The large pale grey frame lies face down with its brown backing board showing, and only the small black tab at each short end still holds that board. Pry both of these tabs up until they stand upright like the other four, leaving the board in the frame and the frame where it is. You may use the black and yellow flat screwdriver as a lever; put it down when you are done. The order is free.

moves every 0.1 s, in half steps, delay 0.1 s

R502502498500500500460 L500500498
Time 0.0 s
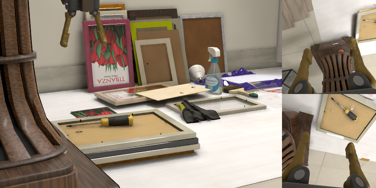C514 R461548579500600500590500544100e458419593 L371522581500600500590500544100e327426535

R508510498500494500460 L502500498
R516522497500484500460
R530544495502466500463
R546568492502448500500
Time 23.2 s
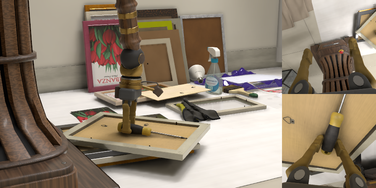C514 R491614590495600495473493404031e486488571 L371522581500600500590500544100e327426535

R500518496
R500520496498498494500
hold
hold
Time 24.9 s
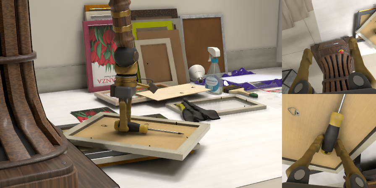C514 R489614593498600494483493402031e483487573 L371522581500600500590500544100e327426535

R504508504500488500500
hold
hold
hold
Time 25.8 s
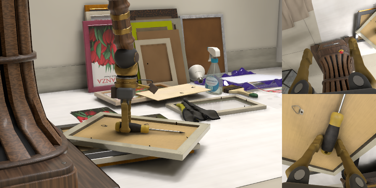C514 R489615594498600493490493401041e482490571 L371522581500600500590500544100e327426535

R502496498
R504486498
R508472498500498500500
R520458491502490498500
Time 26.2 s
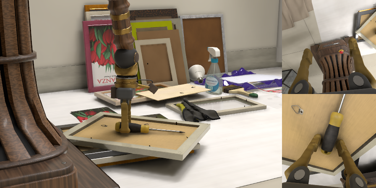C514 R489614594498600493490493401045e482489572 L371522581500600500590500544100e327426535

R538448487506478494500
R559456476512458490500
R581468469516442485500
R595482465517428481500
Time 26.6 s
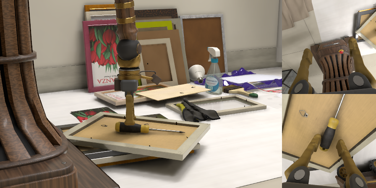C514 R494607593502600496499496400045e487479578 L371522581500600500590500544100e327426535

R601488465519422479500
R603492465521418477500e532500485
R605494464521416477500
R603494465521416477500
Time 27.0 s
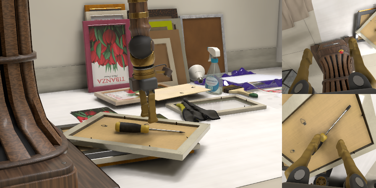C514 R511604587512599511544505410045e497476576 L371522581500600500590500544100e327426535

R603494465521416477500
R599496467521418479500
R595502467519424479500
R585518471515438483500
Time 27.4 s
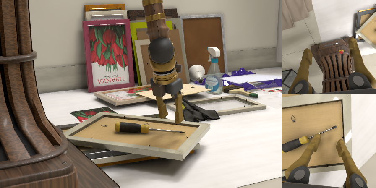C514 R525603582515595527576506435045e501478572 L371522581500600500590500544100e327426535

R567534476512456488500
R547542482508474494500
R530542489
R518530493
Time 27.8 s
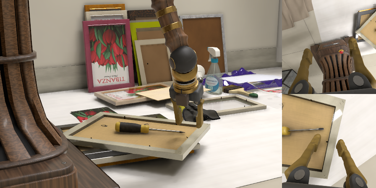C514 R537607579513592538592504460045e503487562 L371522581500600500590500544100e327426535

hold
hold
hold
hold
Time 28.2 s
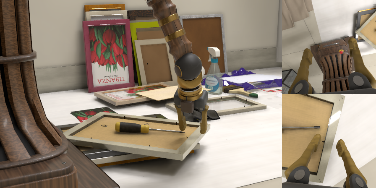C514 R539610578512591539592504462045e503492557 L371522581500600500590500544100e327426535

hold
hold
R502506502
R502506504
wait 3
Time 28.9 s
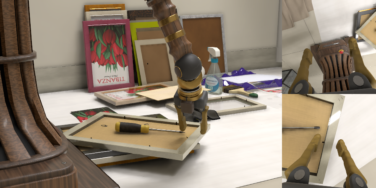C514 R539610578512591539592504462045e503492557 L371522581500600500590500544100e327426535

R500514500
R502522500
R502532500
R502534500
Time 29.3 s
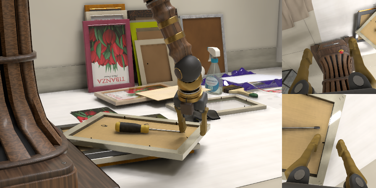C514 R539612578512591539592504462045e502493556 L371522581500600500590500544100e327426535

R500532500
R502524500
R500516500
R502510500
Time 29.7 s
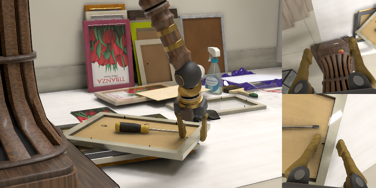C514 R539616578512591539592504462045e501499549 L371522581500600500590500544100e327426535

hold
R500508500500500500469
hold
hold
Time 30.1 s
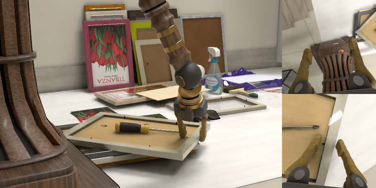C514 R539616578512591539592504462035e501499547 L371522581500600500590500544100e327426535

hold
hold
R502506500500500500500
R502506498502500504500
R504506498502500508500
